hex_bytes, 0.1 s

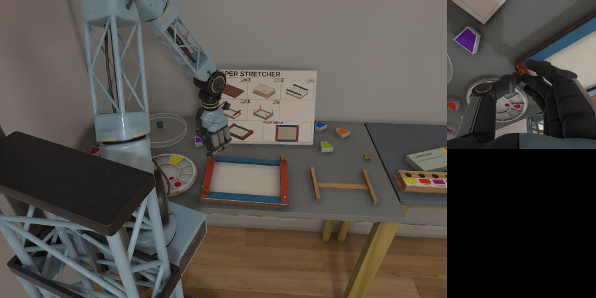R -48 781 997, 0 100 0, 74 1 -67, 0, tips 0 -11 174, 30 16 178, 0 9 176, -30 16 179. Base. Camera 864, 0 62 78, 100 0 0

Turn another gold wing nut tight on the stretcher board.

800800800800800800FA38007CE814800800800800840820800800800800800800
